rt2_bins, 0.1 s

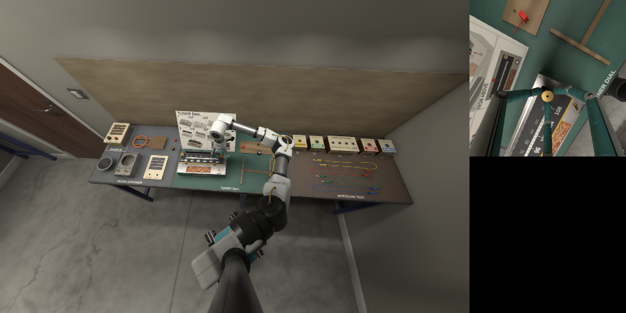R 503 -260 116, 0 0 -100, -72 69 0, 26, tips 0 -19 199, 17 10 199, -17 10 199. Base. Head -35 62. Camera 35 -46 1080, 38 -26 -89, -57 -82 0

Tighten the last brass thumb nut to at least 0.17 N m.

0 128 128 128 128 128 173 213 128 128 128 128 128 128 128 128 128 128 128 128 128 128
